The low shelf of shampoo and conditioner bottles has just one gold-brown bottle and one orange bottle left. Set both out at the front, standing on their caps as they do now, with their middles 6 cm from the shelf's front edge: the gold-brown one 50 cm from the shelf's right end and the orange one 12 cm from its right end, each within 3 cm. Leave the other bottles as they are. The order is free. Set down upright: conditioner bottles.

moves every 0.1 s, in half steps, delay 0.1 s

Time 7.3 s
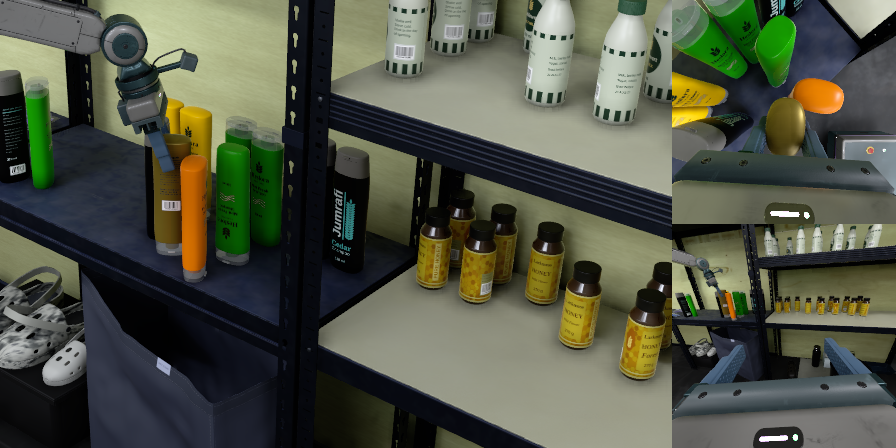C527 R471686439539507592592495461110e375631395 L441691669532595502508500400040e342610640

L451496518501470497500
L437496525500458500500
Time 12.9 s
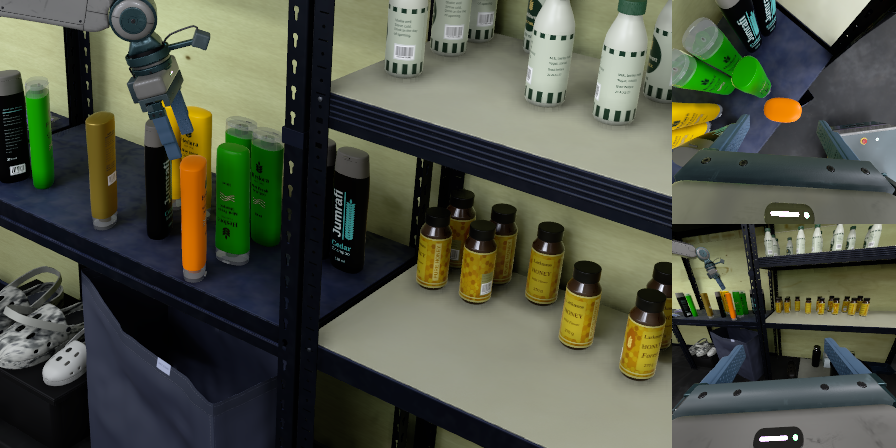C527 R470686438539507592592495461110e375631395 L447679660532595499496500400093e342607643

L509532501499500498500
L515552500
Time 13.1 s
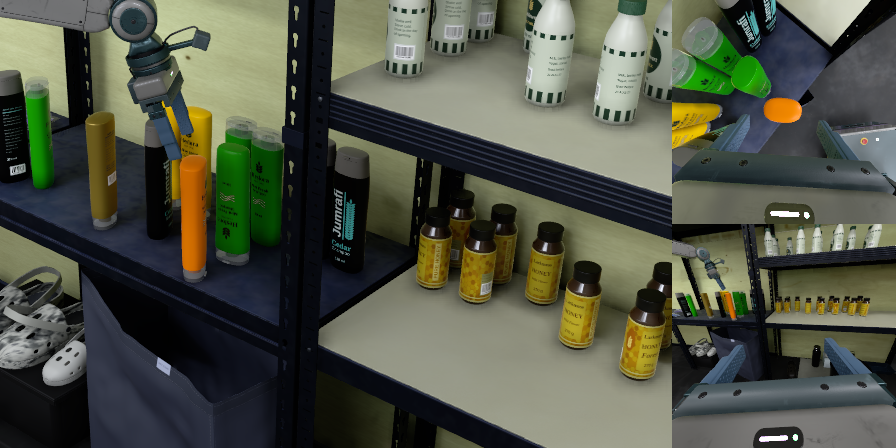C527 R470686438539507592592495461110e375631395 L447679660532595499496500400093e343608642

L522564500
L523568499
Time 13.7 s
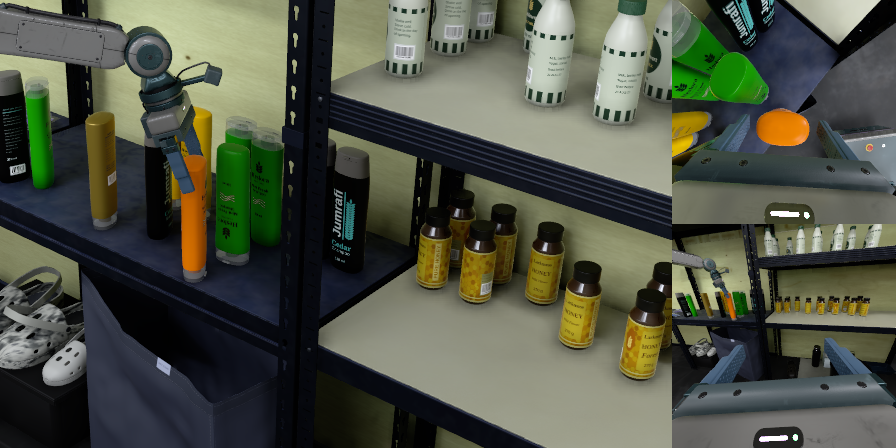C527 R471686438539507592592495461110e375631395 L452694660533594498496500400093e351620633

L502512499
L500504500
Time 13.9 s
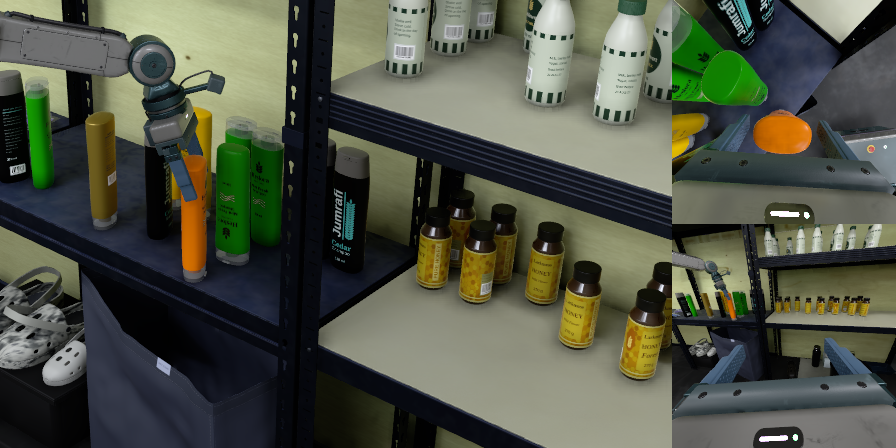C527 R470686438539507592592495461110e375631395 L453697659533594498496500400093e353621631

hold
hold
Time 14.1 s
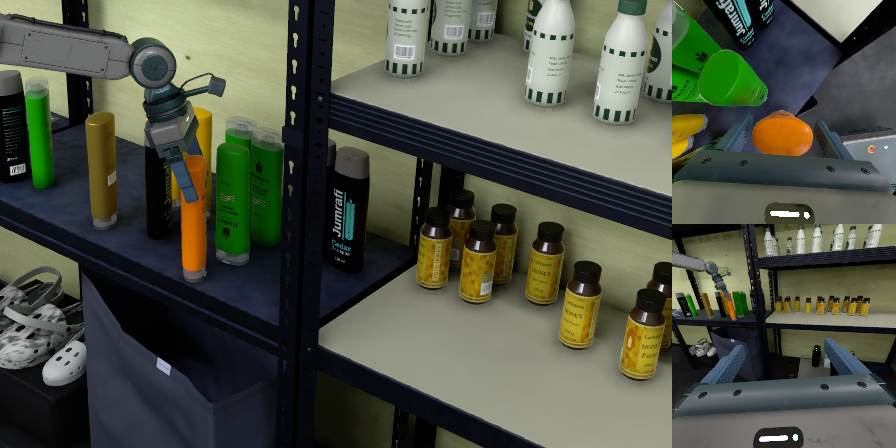C527 R470686438539507592592495461110e375631395 L453697659533594498495500400075e353622630

hold
hold
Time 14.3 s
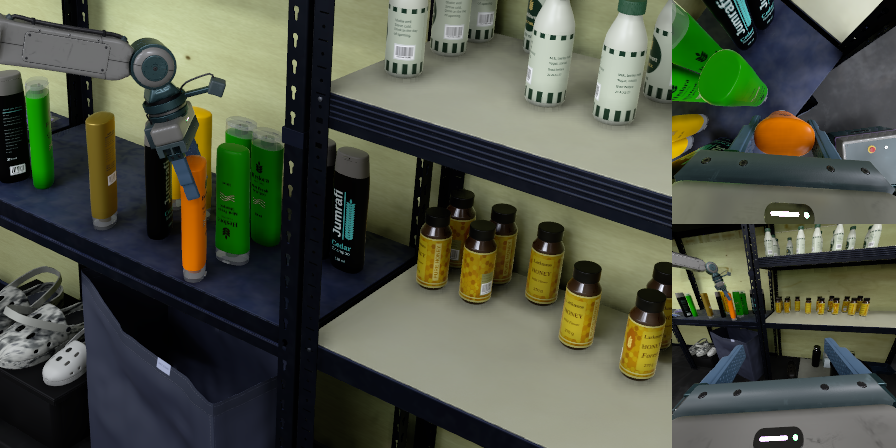C527 R470686438539507592592495461110e375631395 L453697660533594498496500400063e353622630

hold
L499486498
L499474498501498502500
L499462498
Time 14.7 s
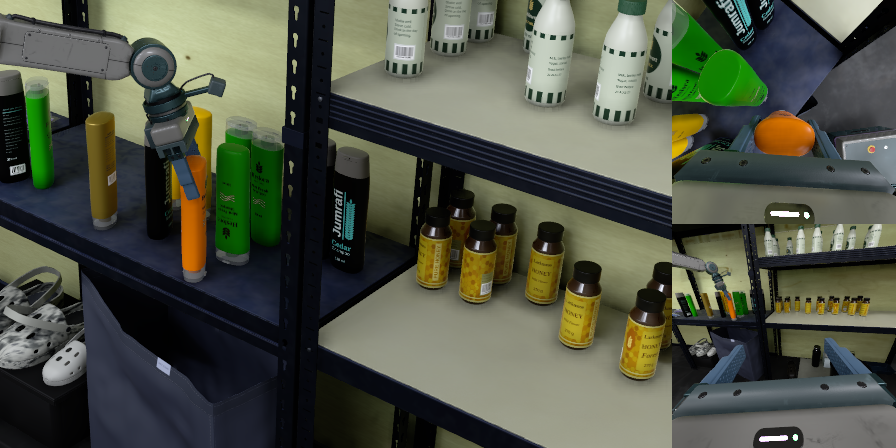C527 R470686438539507592592495461110e375631395 L453697659533594498496500400063e353622631

L497458499
L497466499502500499500
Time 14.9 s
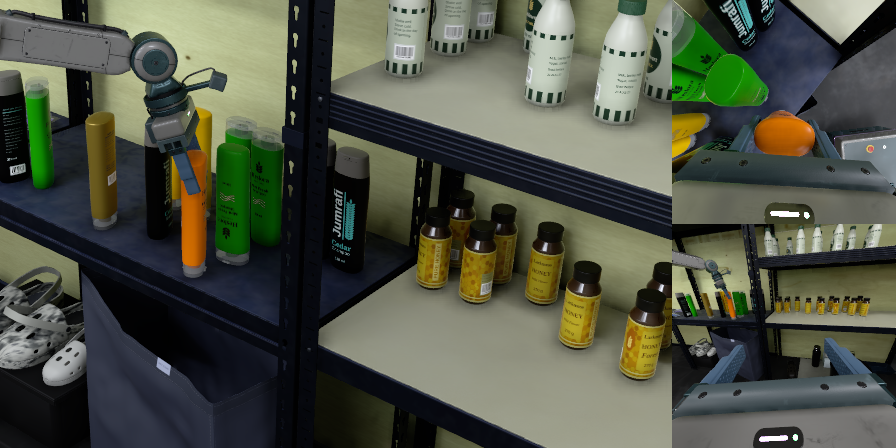C527 R471686439539507592592495461110e375631395 L453694659532595499496500400063e353621631

L497478499
hold
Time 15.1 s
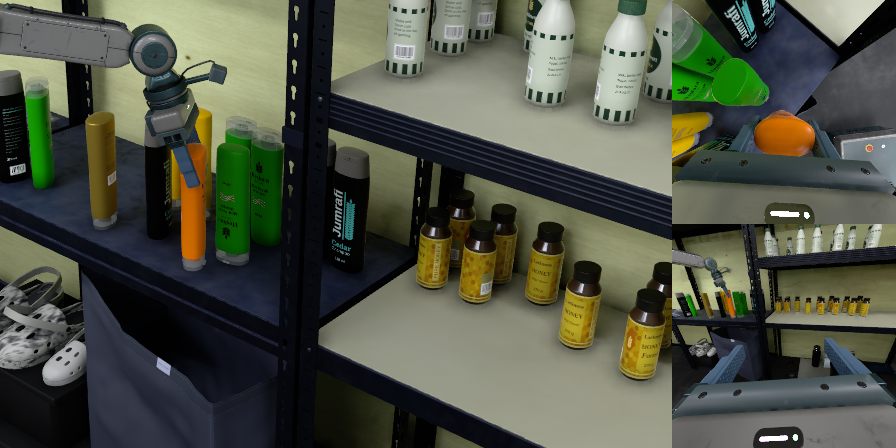C527 R470686438539507592592495461110e375631395 L453692660532595499496500400063e352620633

hold
hold
L513494490500502500500
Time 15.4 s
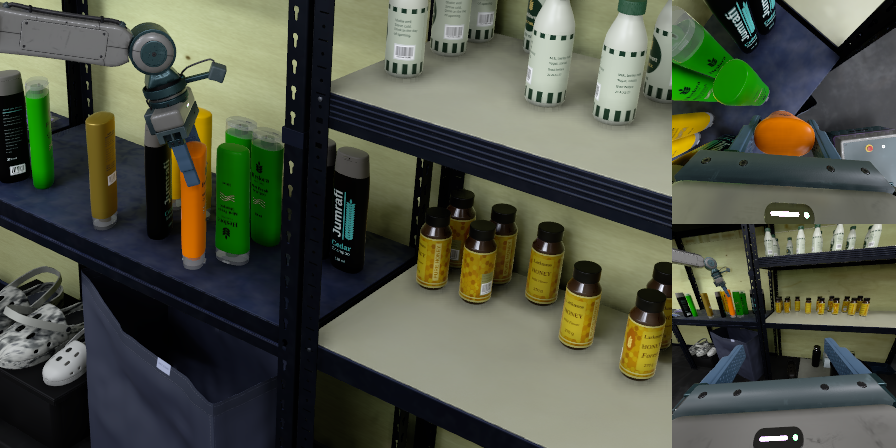C527 R470686438539507592592495461110e375631395 L453691659532595499496500400063e351619633

L531492480
L554492468499504498500
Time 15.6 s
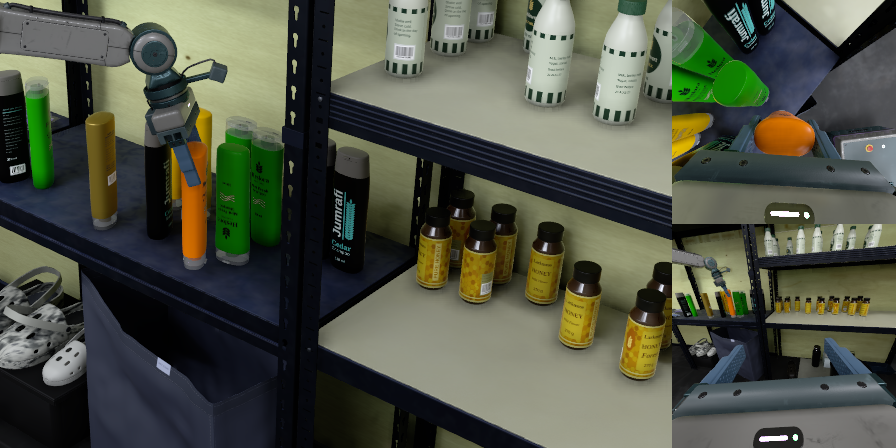C527 R470686438539507592592495461110e375631395 L454691659532595499496500400063e351619633

L572494461
L592494455
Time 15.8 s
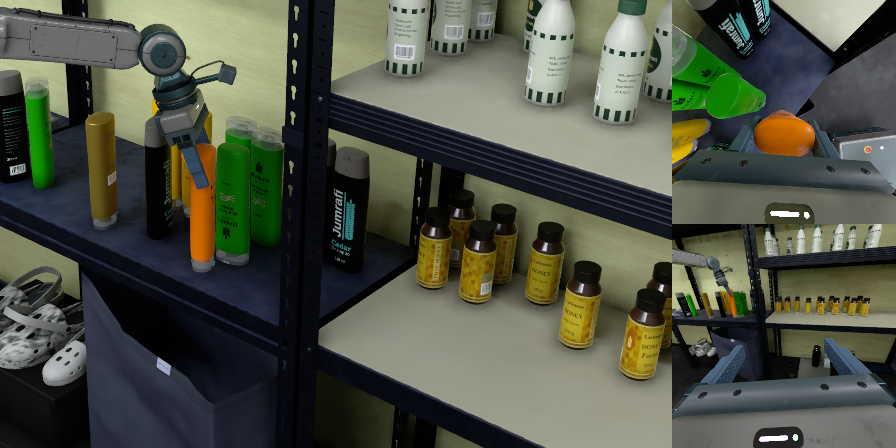C527 R470686438539507592592495461110e374631395 L459691657532595498495500400063e355622631

L603496452500502500500
L602500453
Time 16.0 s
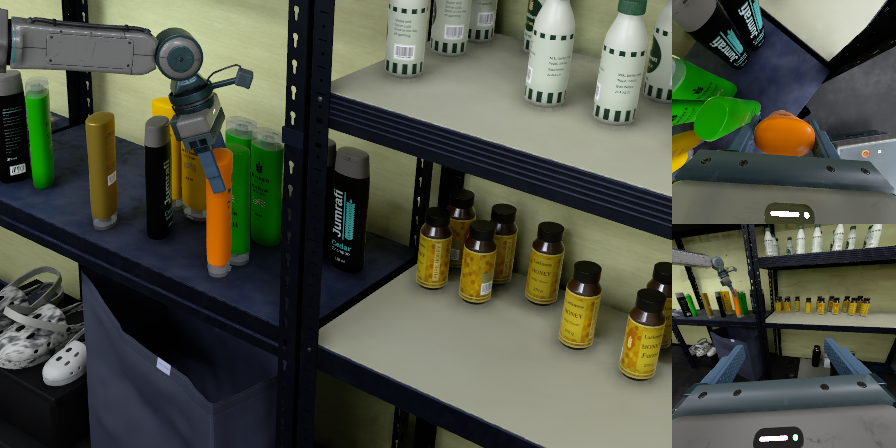C527 R470686438539507592592495461110e375631395 L466691653533595498494500400063e361625627

L592506457
L568514467500498500500
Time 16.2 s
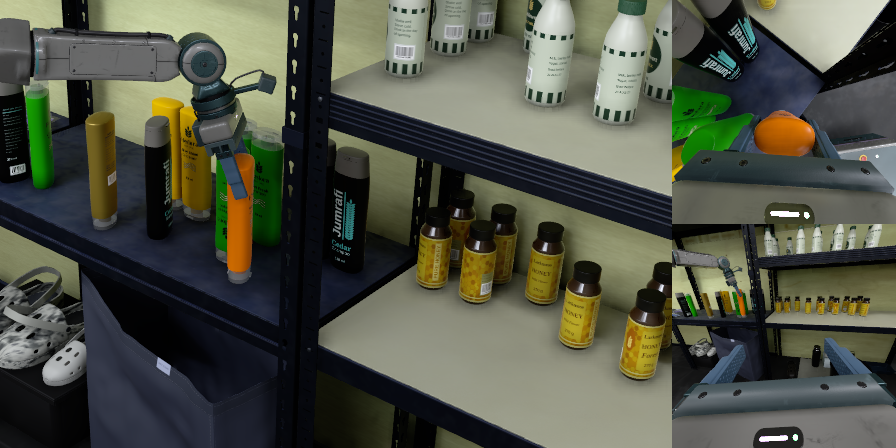C527 R471686438539507592592495461110e375631395 L475692649532595498494500400063e370628622

L544522477499496498500
L521524489
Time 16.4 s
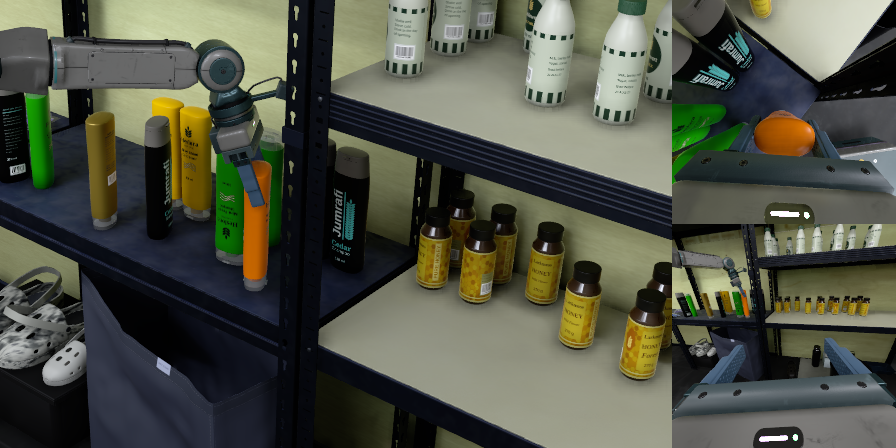C527 R471686438539507592592495461110e374631395 L481693647532595498494500400063e377629618

L508522494
L501514497
